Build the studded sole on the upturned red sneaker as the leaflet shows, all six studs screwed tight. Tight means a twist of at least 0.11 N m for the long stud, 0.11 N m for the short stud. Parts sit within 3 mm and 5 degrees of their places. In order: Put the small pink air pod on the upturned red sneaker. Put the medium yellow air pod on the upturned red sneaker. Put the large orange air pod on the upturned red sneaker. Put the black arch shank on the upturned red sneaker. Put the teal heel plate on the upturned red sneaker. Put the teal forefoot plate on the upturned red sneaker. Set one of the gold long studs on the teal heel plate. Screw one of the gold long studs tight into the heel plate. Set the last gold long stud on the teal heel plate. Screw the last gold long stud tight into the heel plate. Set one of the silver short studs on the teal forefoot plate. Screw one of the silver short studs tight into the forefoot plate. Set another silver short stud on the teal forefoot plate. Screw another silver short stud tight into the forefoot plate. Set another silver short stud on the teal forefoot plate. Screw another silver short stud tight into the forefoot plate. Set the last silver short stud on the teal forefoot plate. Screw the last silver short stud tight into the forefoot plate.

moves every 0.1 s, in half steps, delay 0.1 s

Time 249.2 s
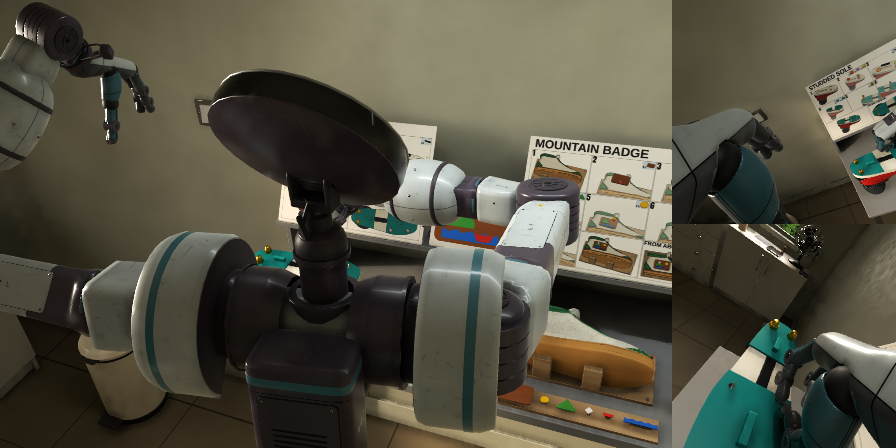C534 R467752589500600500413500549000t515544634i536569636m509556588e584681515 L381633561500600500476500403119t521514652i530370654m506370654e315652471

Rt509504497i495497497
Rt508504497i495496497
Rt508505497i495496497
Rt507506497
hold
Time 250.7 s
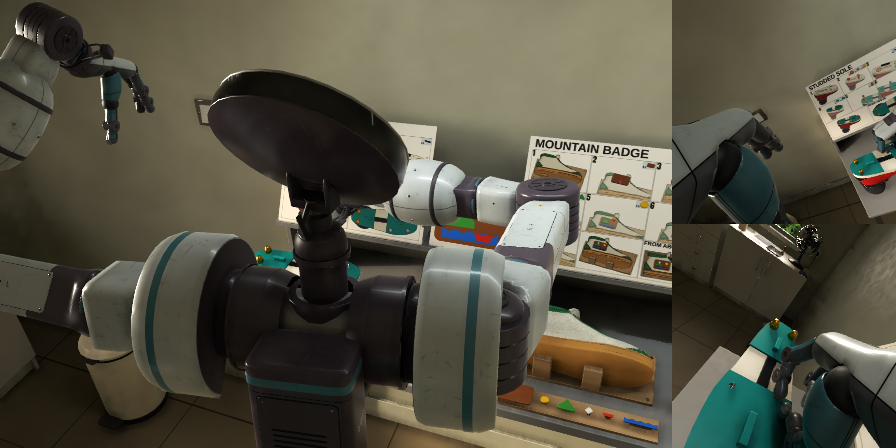C534 R467752589500600500413500549000t512544633i539570636m509556588e584682515 L381633561500600500476500403119t521514652i530370654m506370654e315652471

Rt506505499i496495498
hold
Rt507504498i496497498
Rt507504497i495497497
Rt508504497i495497497
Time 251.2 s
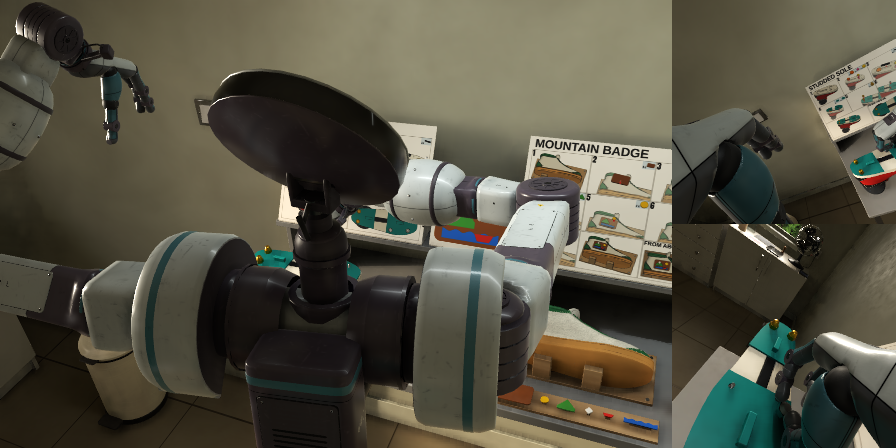C534 R467752589500600500413500549000t515544634i535570636m509556588e584681515 L381633561500600500476500403119t521514652i530370654m506370654e315652471

Rt508504497i495496497
Rt509505497i496496497
Ri497495497
Rt507506497
Rt503499499i498501500
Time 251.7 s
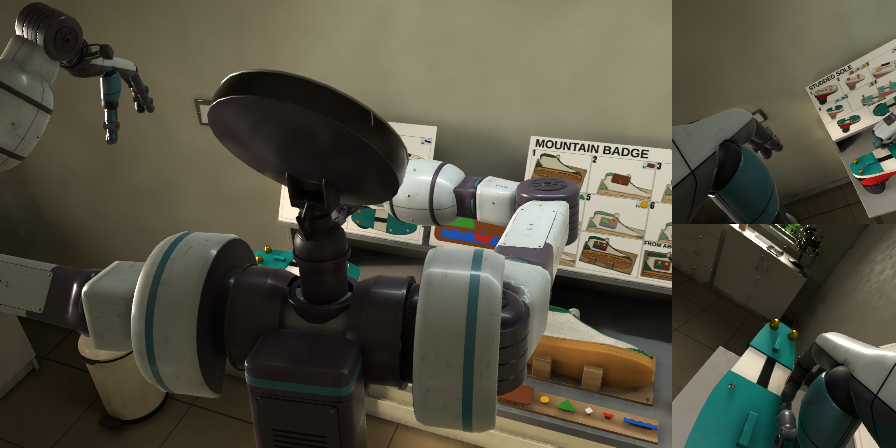C534 R467752589500600500413500549003t523541634i528573636m509556588e584681515 L381633561500600500476500403119t521514652i530370654m506370654e315652471

Rt502497499i499504499
Rt501496499
Rt497497500i503503500
Rt491500500i508499500
Rt487504500i511496500
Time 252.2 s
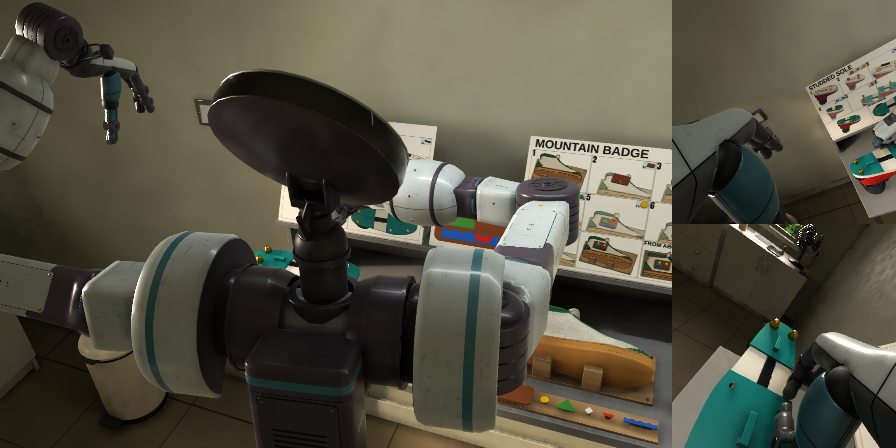C534 R467753589500600500413500549009t524537633i528577636m509556588e584682515 L381633561500600500476500403119t521514652i530370654m506370654e315652471

Rt488505500i510495500
Rt495506500i505494500
Rt502507499i499493499
Rt506508499i495492498
Rt506506499i495494498
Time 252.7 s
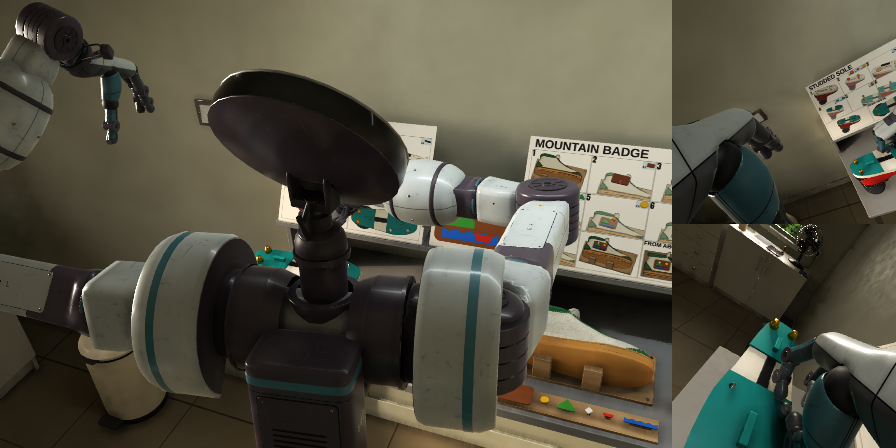C534 R467752589500600500413500549000t513545633i538569635m509556588e584682515 L381633561500600500476500403119t521514652i530370654m506370654e315652471

hold
Rt506504498i496496498
Rt507504497i496497497
Rt508504497i495497497
Rt509504497i496497497
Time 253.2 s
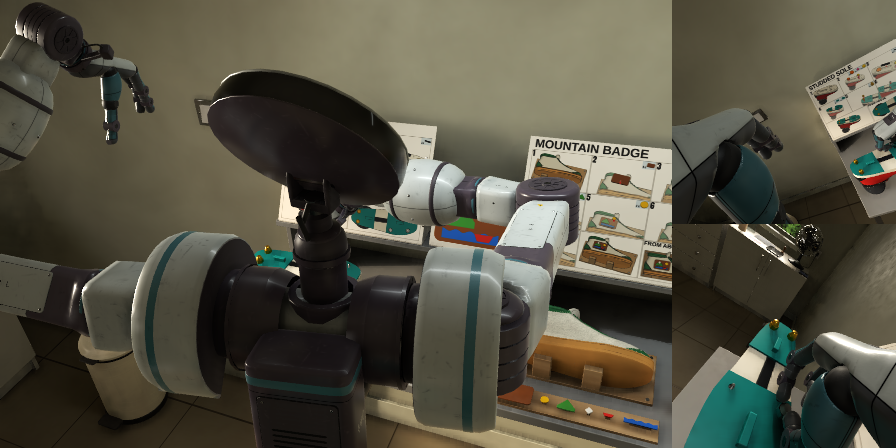C534 R467752589500600500413500549000t516544634i534571636m509556588e584681515 L381633561500600500476500403119t521514652i530370654m506370654e315652471

Rt509505497i496496497
Rt508505497i496495497
Rt506506497i497495497
Rt503500499i498500499
Rt502498499i500502499
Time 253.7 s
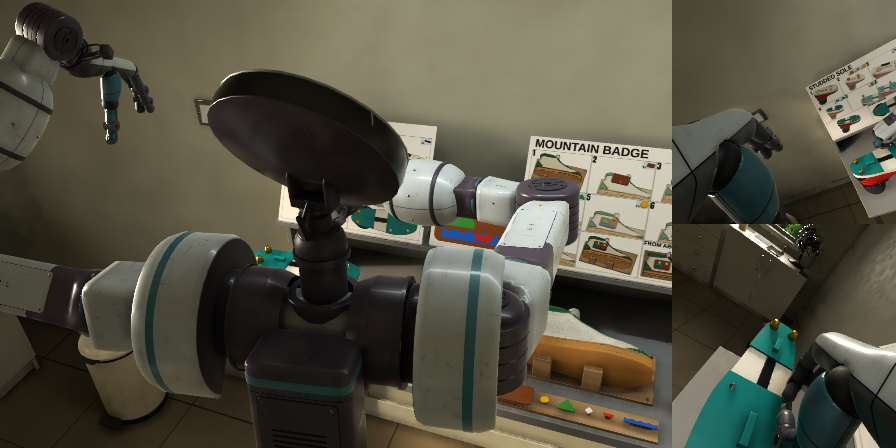C534 R467752589500600500413500549004t524541634i527574636m509556588e584682515 L381633561500600500476500403119t521514652i530370654m506370654e315652471

Rt502496499i500504500
Rt499497499i501504500
Rt493499500i506502500
Rt488502500i510498500
Rt487505500i511495500
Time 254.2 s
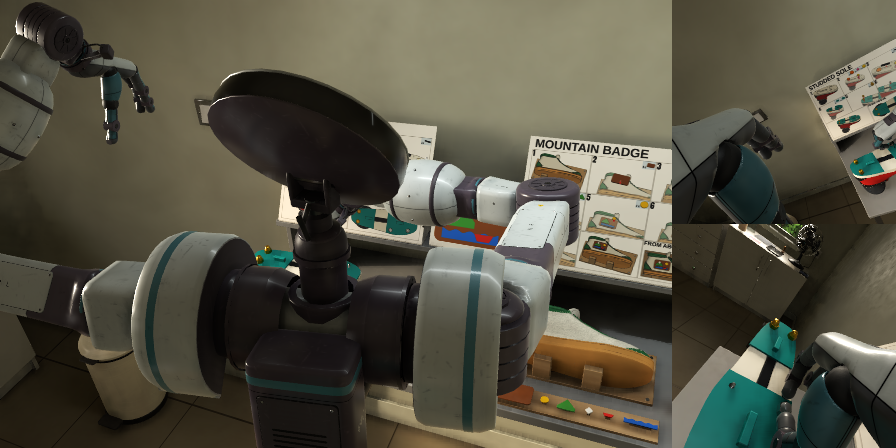C534 R467752589500600500413500549008t521538633i531577636m509556588e584682515 L381633561500600500476500403119t521514652i530370654m506370654e315652471

Rt493506500i507494500
Rt499507500i501493499
Rt504508499i496492498
Rt506507498i495492497
Rt506505499i496496499
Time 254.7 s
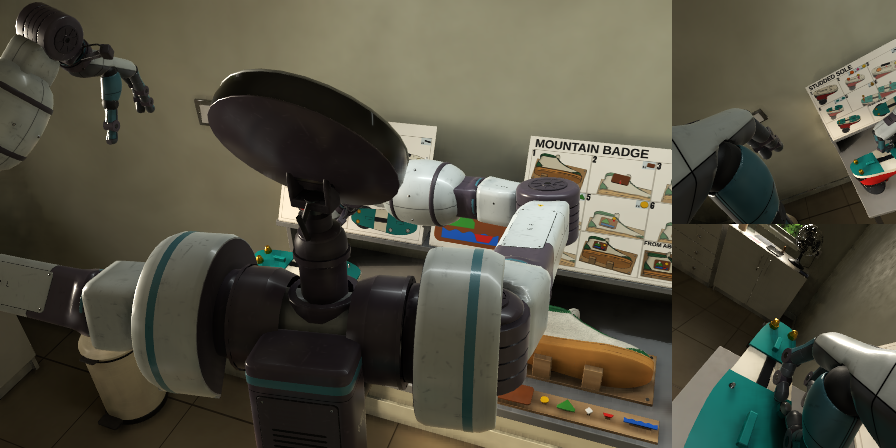C534 R467752589500600500413500549000t513546633i537568635m509556588e584682515 L381633561500600500476500403119t521514652i530370654m506370654e315652471

Rt506504498
Rt507504498i496497498
Rt508504497i496497497
Rt508504497i495497497
Rt508504497i495496497
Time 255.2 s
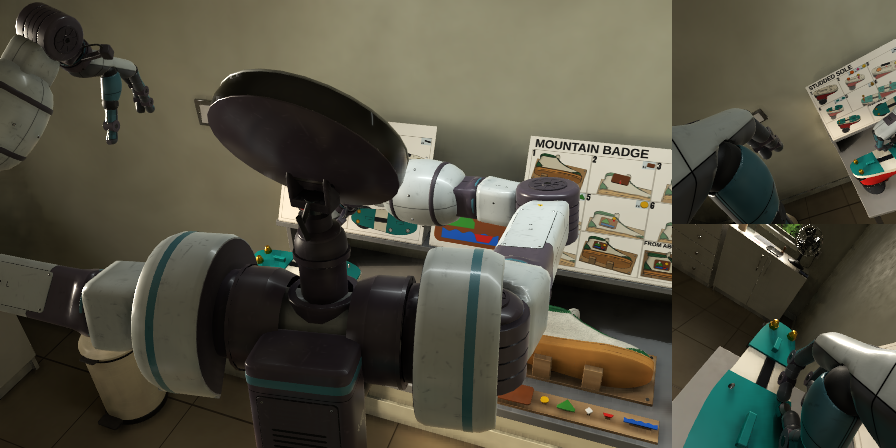C534 R467752589500600500413500549000t517543634i533571636m509556588e584681515 L381633561500600500476500403119t521514652i530370654m506370654e315652471

Rt508505497i496496497
Rt507506497i497495497
Rt507506496
Rt503499499i499501500
Rt502497499i500504499
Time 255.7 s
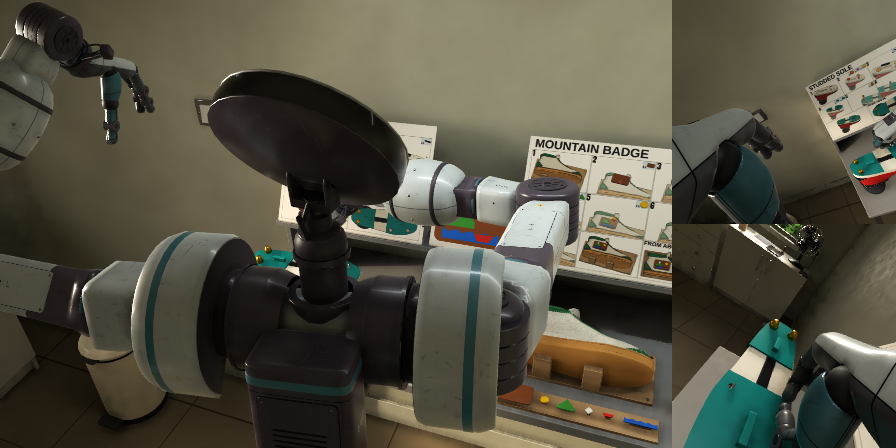C534 R467752589500600500413500549004t525541634i527574636m509556588e584682515 L381633561500600500476500403119t521514652i530370654m506370654e315652471

Rt500497499
Rt495497500i504503500
Rt490500500i509499500
Rt487504500i511496500
Rt490506500i509494500
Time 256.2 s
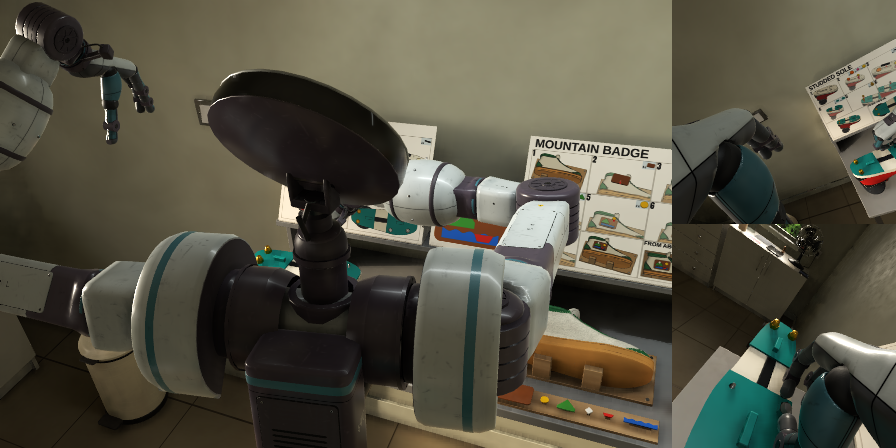C534 R467752589500600500413500549008t518538633i533577636m509556588e584682515 L381633561500600500476500403119t521514652i530370654m506370654e315652471

Rt496506500i503494500
Rt503507499i498493499
Rt506508498i495492497
Rt506505499i496494498
Ri497496498
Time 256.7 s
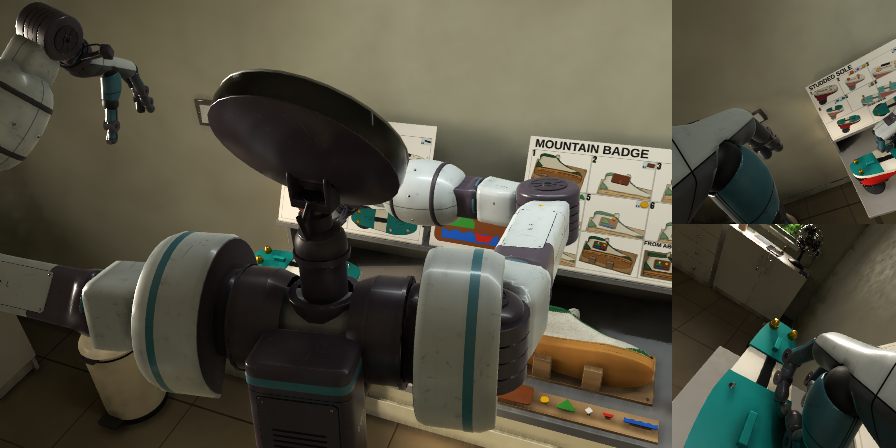C534 R467752589500600500413500549000t513545633i537569635m509556588e584682515 L381633561500600500476500403119t521514652i530370654m506370654e315652471

Rt506504498i496496498
Rt507504497i495497497
Rt508504497i495497497
Rt509504497i496496497
Rt509505497i496496497
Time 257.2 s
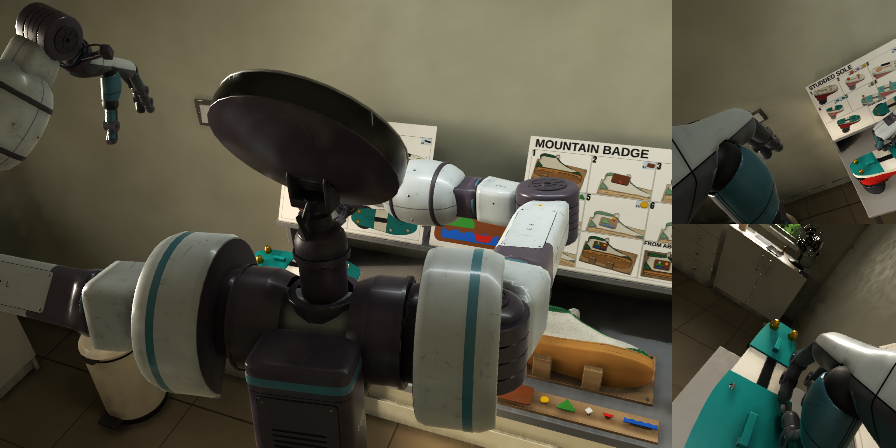C534 R467752589500600500413500549000t518543634i532571636m509556588e584682515 L381633561500600500476500403119t521514652i530370654m506370654e315652471

Rt508505497
Ri497495497
Rt503500499i498501500
Rt502497499i499503499
Rt501496499i499504499
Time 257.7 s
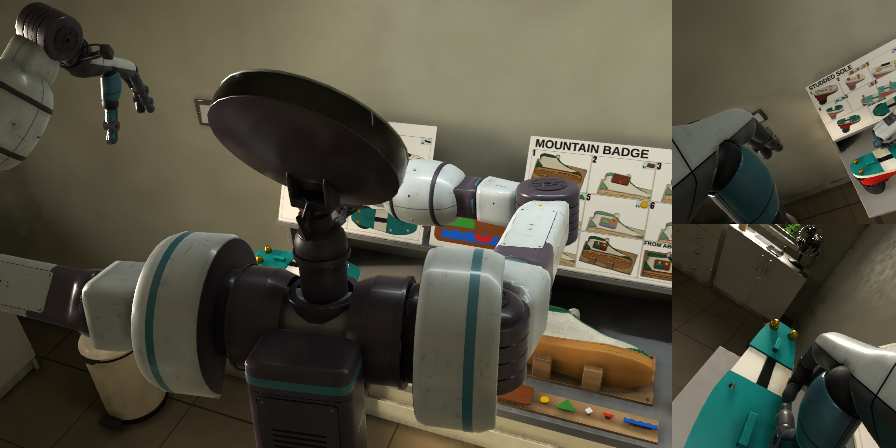C534 R467752589500600500413500549004t525541634i527574636m509556588e584682515 L381633561500600500476500403119t521514652i530370654m506370654e315652471

Rt498497500i502504500
Rt492499500i507501500
Rt488503500i511497500
Rt488505500i511494500
Rt494506500i506494500
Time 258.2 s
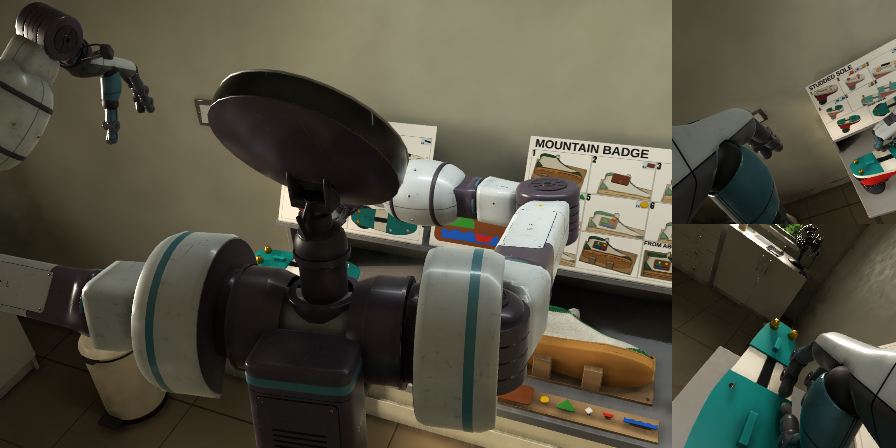C534 R467752589500600500413500549006t516539633i536576636m509556588e584682515 L381633561500600500476500403119t521514652i530370654m506370654e315652471

Rt500507499i500493499
Rt505508499i496492498
Rt506507499i495493498
Rt506505499
Rt506504498i496497498
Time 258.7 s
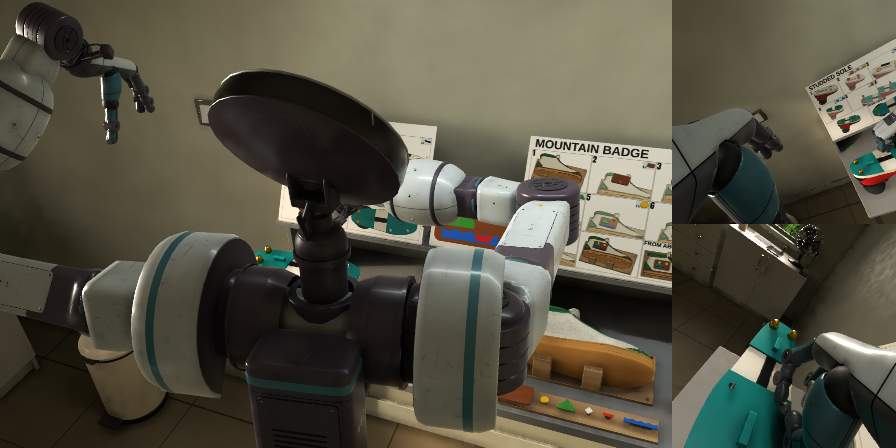C534 R467752589500600500413500549000t513545634i537568636m509556588e584681515 L381633561500600500476500403119t521514652i530370654m506370654e315652471

Rt507504497i496497497
R500504500t508504497i495497497
Rt508504497i495497497
Rt508504497i495496497
Rt508505497i496496497
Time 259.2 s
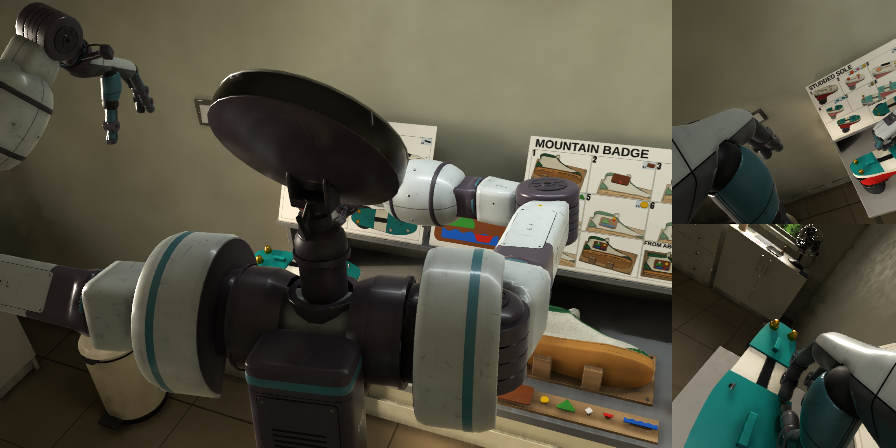C534 R467752589500600500413500549001t519542634i531572636m509556588e584682515 L381633561500600500476500403119t521514652i530370654m506370654e315652471

Rt507506497
hold
Rt503498499i499502499
Rt502496499i499504499
Rt499496500i500504500
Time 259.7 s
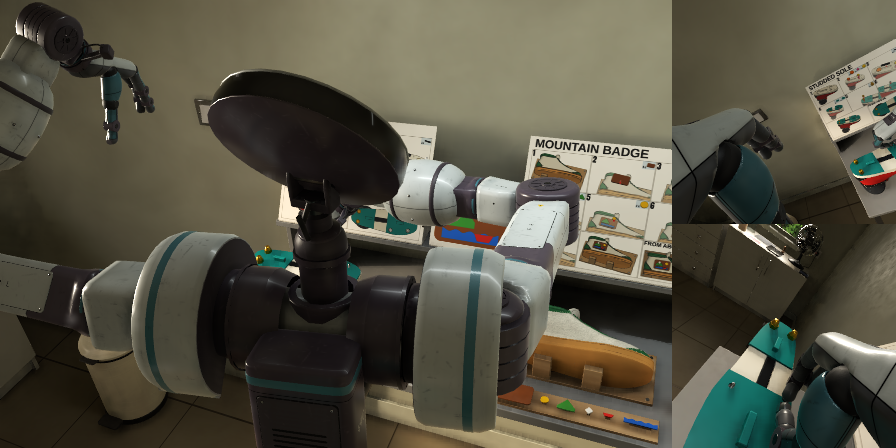C534 R467753589500600500413500549004t525541633i527574635m509556588e584682515 L381633561500600500476500403119t521514652i530370654m506370654e315652471

Rt494498500i505502500
Rt489502500i510498500
Rt488505500i512495500
Rt491506500i508494500
Rt498506500i502494500
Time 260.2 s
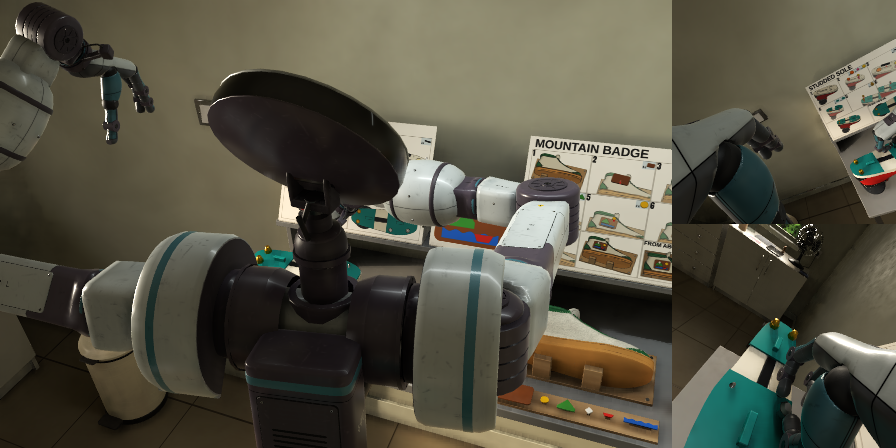C534 R467753589500600500413500549004t514541633i538574636m509556588e584682515 L381633561500600500476500403119t521514652i530370654m506370654e315652471

Rt503507499i496493499
Rt506508499i495492498
Rt506505499i496495498
hold
Rt507504498i496497497
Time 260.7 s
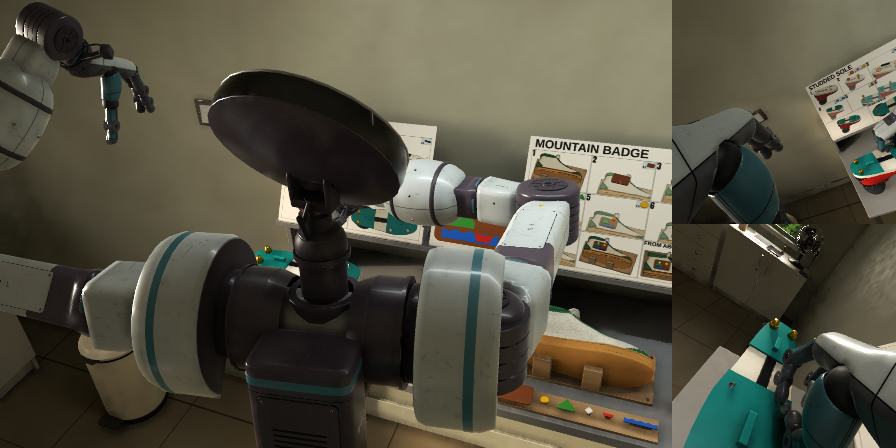C534 R467752589500600500413500549000t514546634i537569636m509556588e584682515 L381633561500600500476500403119t521514652i530370654m506370654e315652471

Rt507503497i495497497
Rt508503497i495497497
Rt508504497i495496497
Rt508505497i496496497
Rt508505497i497495497
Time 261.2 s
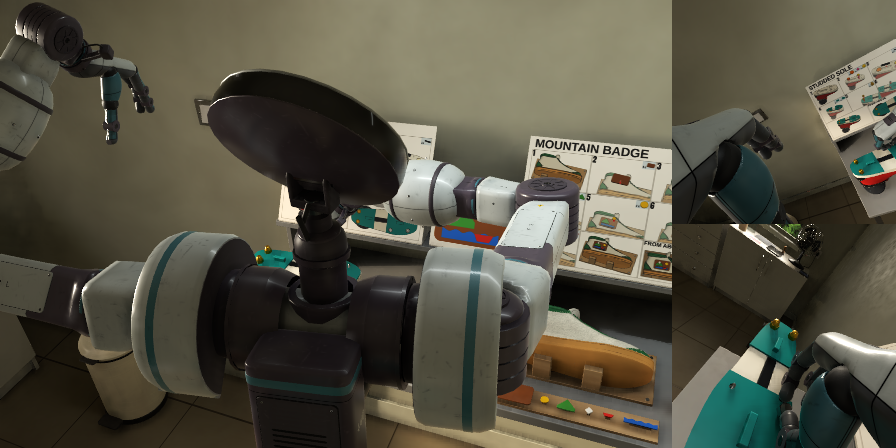C534 R467753589500600500413500549002t520542634i530572636m509556588e584682515 L381633561500600500476500403119t521514652i530370654m506370654e315652471

Rt507506497
Rt503499499i499501499
Rt501497499i499504499
Rt500496499
Rt497497500i503503501
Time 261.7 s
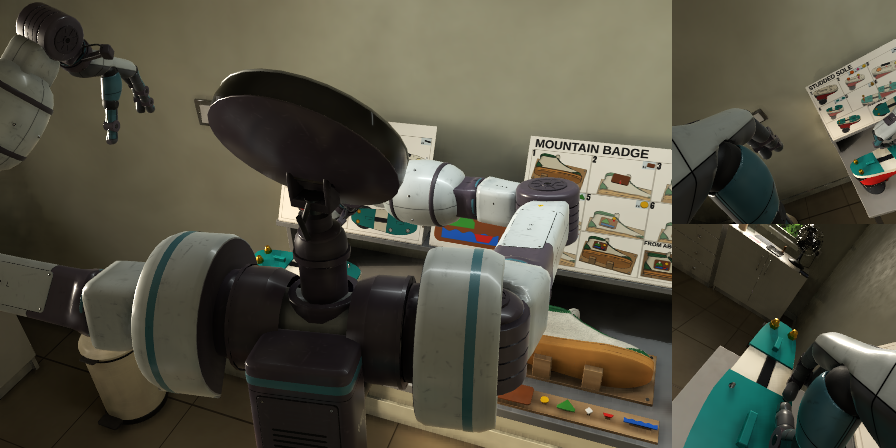C534 R467753589500600500413500549006t525539633i527576635m509556588e584682515 L381633561500600500476500403119t521514652i530370654m506370654e315652471

Rt491500500i508499500
Rt488504500i512496500
Rt489505500i510494500
Rt495506500i504494500
Rt501507499i498493499
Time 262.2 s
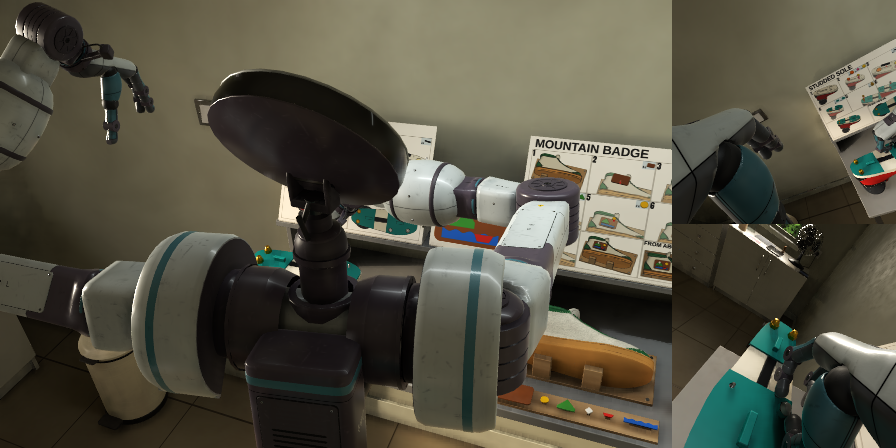C534 R467753589500600500413500549002t512542633i539573636m509556588e584682515 L381633561500600500476500403119t521514652i530370654m506370654e315652471

Rt505508499i495493498
Rt506506499
Rt506504499i497496498
Rt507504498i497496497
Rt507503498i496497497
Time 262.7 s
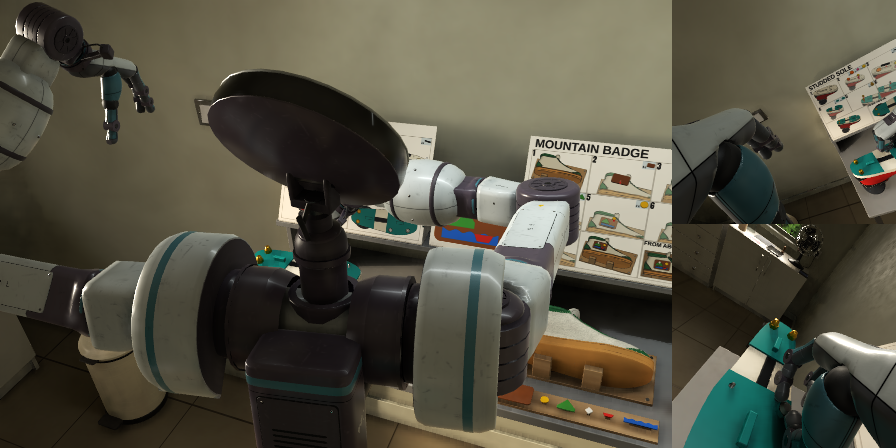C534 R467752589500600500413500549000t514545634i536569636m509556588e584682515 L381633561500600500476500403119t521514652i530370654m506370654e315652471

Rt508504497i495497497
Rt508504497i494496497
Rt508504497i495496497
Rt508505497i496495497
Rt507506497i498495497
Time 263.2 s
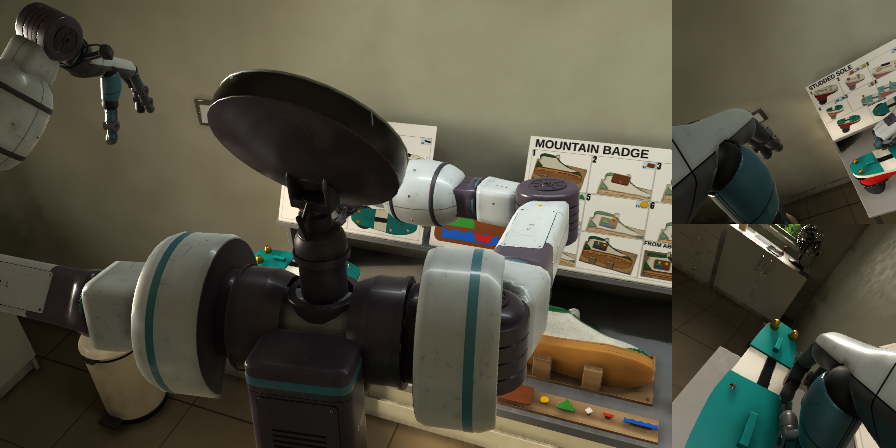C534 R467753589500600500413500549003t521541634i529573636m509556588e584682515 L381633561500600500476500403119t521514652i530370654m506370654e315652471

Rt504500499i499500499
Rt502498499i500502499
Rt501496499i500504499
Rt498497500i501504500
Rt493499500i506501500
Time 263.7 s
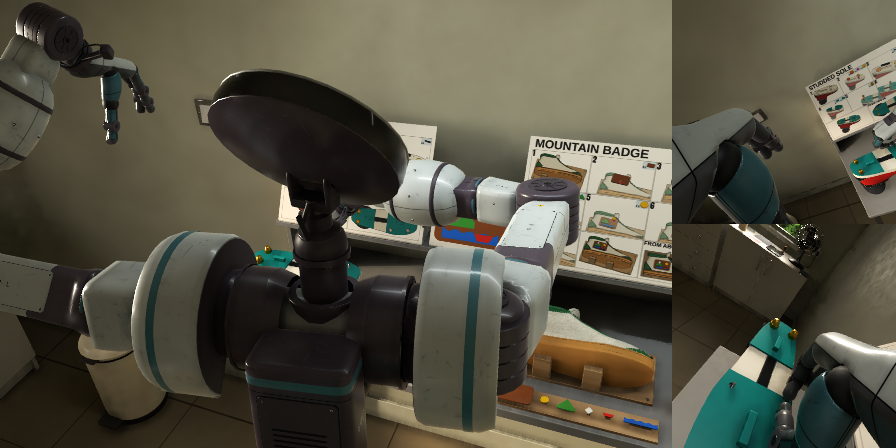C534 R467753589500600500413500549007t526538633i527576635m509556588e584682515 L381633561500600500476500403119t521514652i530370654m506370654e315652471

Rt488502500i510497500
Rt488505500i511494500
Rt492506500
Rt499507499i501494499
Rt504508499i496493498
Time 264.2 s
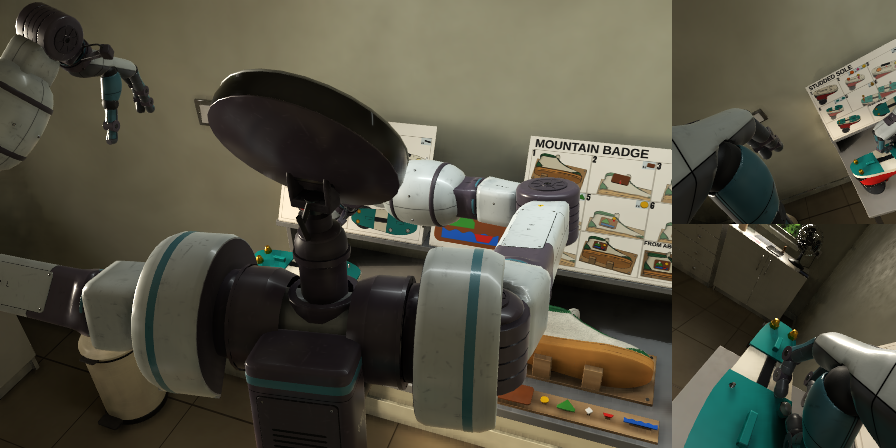C534 R467753589500600500413500549000t511543633i540572636m509556588e584682515 L381633561500600500476500403119t521514652i530370654m506370654e315652471

Rt506507499i495492498
Rt506504499i496495499
Ri496496498
Rt507503498
Rt508504497i496497497
